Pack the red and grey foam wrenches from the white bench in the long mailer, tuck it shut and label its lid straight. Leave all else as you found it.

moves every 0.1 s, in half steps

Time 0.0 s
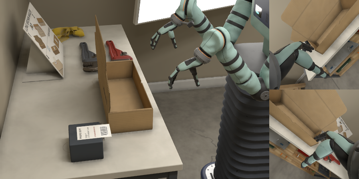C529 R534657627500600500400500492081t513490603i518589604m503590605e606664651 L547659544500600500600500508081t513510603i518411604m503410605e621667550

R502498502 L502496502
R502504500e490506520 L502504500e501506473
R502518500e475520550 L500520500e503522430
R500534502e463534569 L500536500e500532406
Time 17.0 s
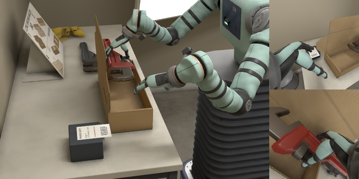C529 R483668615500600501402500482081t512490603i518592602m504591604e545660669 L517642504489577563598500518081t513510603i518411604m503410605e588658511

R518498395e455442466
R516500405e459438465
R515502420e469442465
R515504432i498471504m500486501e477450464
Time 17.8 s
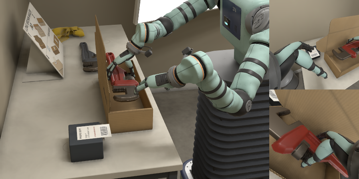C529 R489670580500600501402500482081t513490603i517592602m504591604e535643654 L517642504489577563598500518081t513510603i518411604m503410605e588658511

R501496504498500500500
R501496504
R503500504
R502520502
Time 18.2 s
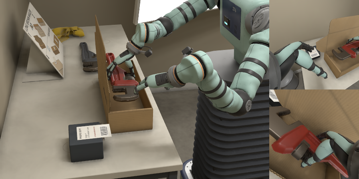C529 R489671580500600500402500482081t513490603i517592602m504591604e535643654 L517642504489577563598500518081t513510603i518411604m503410605e588658511

R502544500t499527501i500470504
R502564500
R503574504
R503568504
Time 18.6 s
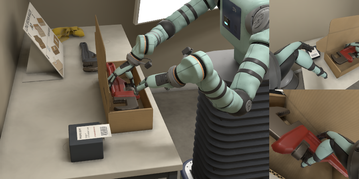C529 R489682579500600500402500482081t513490603i518592603m504591604e538648654 L517642504489577563598500518081t513510603i518411604m503410605e588658511

R503558504
R502544502
R502532502
R503524504e500498498
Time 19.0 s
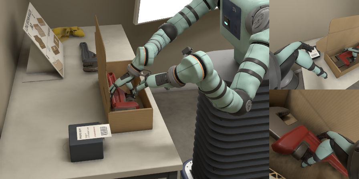C529 R489696579500600500402500481081t513490603i518592603m504591604e540651654 L517642504489577563598500518081t513510603i518411604m503410605e588658511

R503520504500498500500t498520502i499478504m500490501
R501510504t499507502i500493503m500496501
Rt500499500i500501500m500501500
Ri500501499m500501499
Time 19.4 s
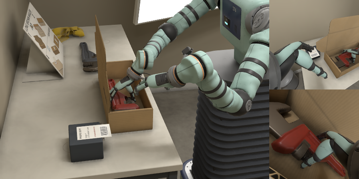C529 R489699579500600500402500481081t513487602i518593602m504592604e540650654 L517642504489577563598500518081t513510603i518411604m503410605e588658511

R502498502t501500500i500501498m500502498
Rt500499500i500502498m500502498
Rt500498499i500504497m500504497
Rt500498499
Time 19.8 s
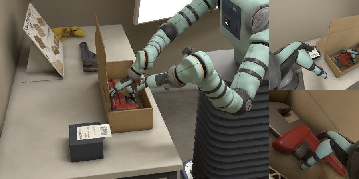C529 R489699579500600500402500481081t513486602i518595600m504594602e540650654 L517642504489577563598500518081t513510603i518411604m503410605e588658511

Ri500501500m500502499
Rt500497499i500499502m500500501
Rt499498499i500497502m500499502
Rt499500499i500497502m500498502
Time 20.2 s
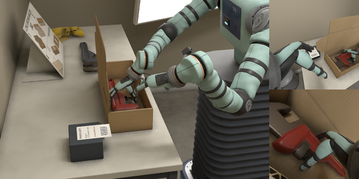C529 R489699579500600500402500481081t513483601i518596600m504596601e540650654 L517642504489577563598500518081t513510603i518411604m503410605e588658511

hold
Rt500501500
hold
R503496504
hold
R503496504
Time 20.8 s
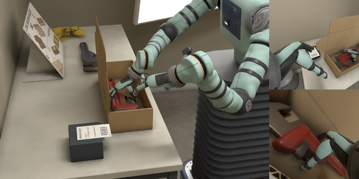C529 R489699579500600500402500481081t513484601i518595601m504595602e540650654 L517642504489577563598500518081t513510603i518411604m503410605e588658511

hold
hold
R502472502
R502444502
R502424502
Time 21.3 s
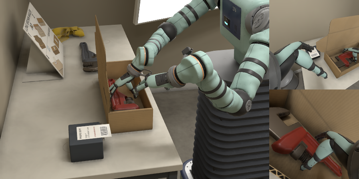C529 R489693580500600500402500481081t513484601i518594601m504595602e539650655 L517642504489577563598500518081t513510603i518411604m503410605e588658511

R503410506
R500398518
R498398539e478476525
R491430577e481492559
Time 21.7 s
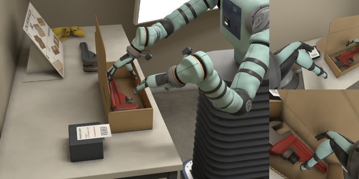C529 R489673583500600500402500481081t513484601i518594602m504595602e535645658 L517642504489577563598500518081t513510603i518411604m503410605e588658511

R484468613e491510589
R481490630e500516604
R481494632e507510607
R483496630
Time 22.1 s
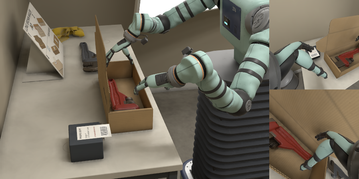C529 R485669606499600500402499480081t513484601i518594602m504595602e535648680 L517642504489577563598500518081t513510603i518411604m503410605e588658511

R482496628
R482496628
R481496630
R478496629
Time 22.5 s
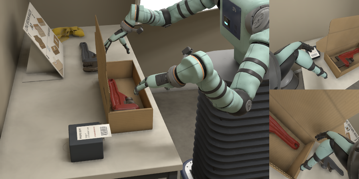C529 R480668638500600500402500480081t513484601i518594602m504595602e541648703 L517642504489577563598500518081t513510603i518411604m503410605e588658511

R474498627t500498499i500502499m500502499
R460504620t502493495i500507495m500507495
R442510609t502493496
R428516602500502500500t499496497
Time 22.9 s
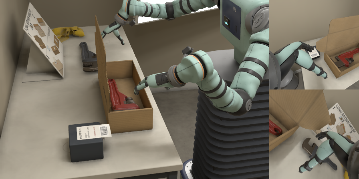C529 R470669664500600500402500480081t514479597i518599598m504600599e547644717 L517642504489577563598500518081t513510603i518411604m503410605e588658511

R423520597
R424524592
R427528586
R438536569
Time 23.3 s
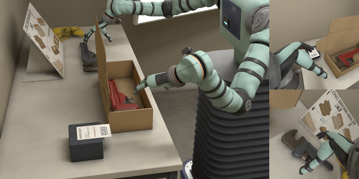C529 R453675685501600499402501481081t512478597i518601597m504602598e544641715 L516642504489577563598500518081t513510603i518411604m503410605e588658511

R449540553
R463536538
R472528526
R486514511
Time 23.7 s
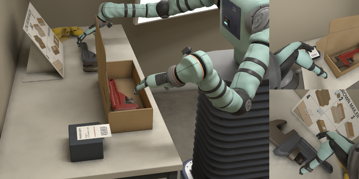C529 R444683694501600499402501481081t512478597i518601597m504602598e539639709 L516642504489577563598500518081t513510603i518411604m503410605e588658511

R498504500
hold
hold
hold
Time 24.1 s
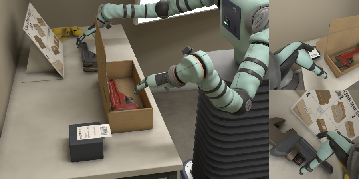C529 R443684695500600500402500481081t512478597i518601597m504602598e539639708 L517642504489577563598500518081t513510603i518411604m503410605e588658511

hold
R504496497
R503496495
hold
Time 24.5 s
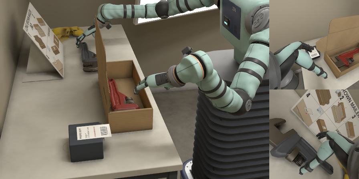C529 R443684694500600500402500481081t512478597i518601597m504602598e539639708 L517642504489577563598500518081t513510603i518411604m503410605e588658511

hold
hold
R504518499
R504542501t500501501i500498502m500498502
R504552501t500505503i500495503m500496503
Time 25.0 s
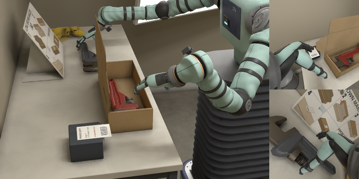C529 R443688694500600500402500481081t512478597i518601597m504602598e539641707 L517642504489577563598500518081t513510603i518411604m503410605e588658511

R504552499i500494503m500495503
R502544500i500496503m500496503
R504532499
R504514501500498502500i500501500m499500500
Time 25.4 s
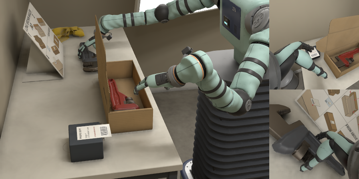C529 R443699694500600500402500481081t512483599i518596600m504597601e538643702 L516642504489577563598500518081t513510603i518411604m503410605e588658511

Rt500504502i500495502m500497501
Rt500498499i500499500m500499500
Rt501500500i500495502m500498501
Rt501510503i500489504m500495501
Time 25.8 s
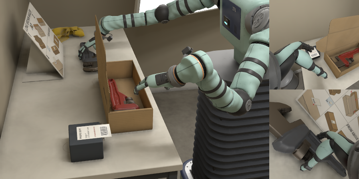C529 R443700694500600500402500480081t513483600i518594601m504595602e538643702 L517642504489577563598500518081t513510603i518411604m503410605e588658511

Rt501525505i499481505m500491502
R504496499t501533504i499476504m500488501
Rt501532503m500491501
Rt501533503i499474505m500489502
